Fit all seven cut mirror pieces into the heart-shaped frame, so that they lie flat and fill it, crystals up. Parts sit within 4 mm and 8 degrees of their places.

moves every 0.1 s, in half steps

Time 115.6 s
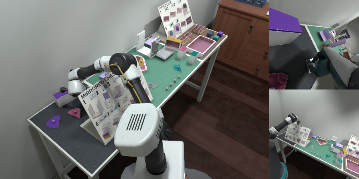C545 R444742469523597495523500597004t516534623i516561624m506543573r490540565l479539559e492647438

Ri498504501l500500501
Rt500495501
Rt500497500i499502500
Rt500497500
Rt500505500i500495500
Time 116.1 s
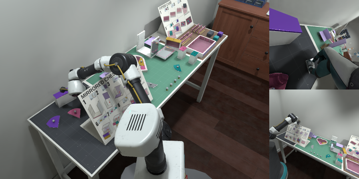C545 R444742469523597495523500597011t515528624i515565625m506543574r490540566l479539560e492647438

hold
Ri501494500
Rt500505500i501494500
Rt500505500i501494500
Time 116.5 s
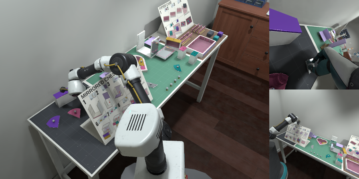C545 R444742469523597495523500597003t515534625i516560626m506543574r490540566l479539560e492647438

Rt501503499i501496499
Rt501508497i501491496m500500498r500500498l500500499
Rt501513495i502486494m500500497r500500497l500500497
Rt501514495m500500497l501500497
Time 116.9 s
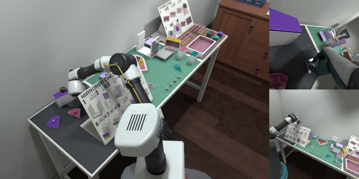C545 R444742469523597495523500597002t515534624i516559625m506543573r490540565l479539558e492647438

Rt501514495i502486495m500500497r500500497
Rm500500497r500500497l501501498
Rm500500497l500500498
Rm500500497r500500497l500500498
Rm500500497l500500498
R501488502498498501500m500500497r500500497l500501498
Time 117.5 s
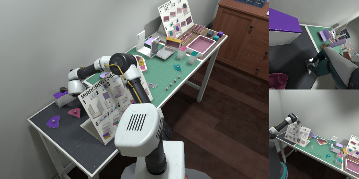C545 R444742469523597495523500597001t515535624i516558625m506544567r491540560l479540554e492647438

R496472510498492501500
R489450524500484500500t501509497i501490497m500500497r499501498l500501498
R479434537500476500500t501506499i501494499m500501498
R470424547500470500500i501494498m500501499r499502499
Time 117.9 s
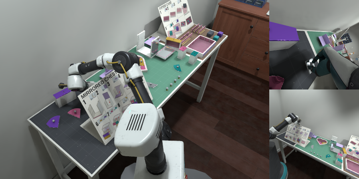C545 R442734474524597496513501599002t514535624i516559626m507544564r490541557l479541552e495645438

R464422552500464500500m500500501l500500501
R463426546502462499500t502507498r500501501
R465436534503460501500
R470448517501460502500t502508498
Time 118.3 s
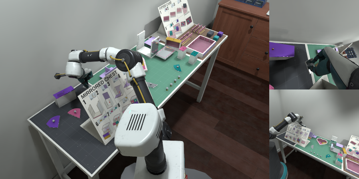C545 R434720484524597503487500599002t514534624i516559625m507544565r490542558l478541553e498643438

R477460501501462502500t502507498
R483472490500466500500
R489484483500470500500
R494492485500480500500
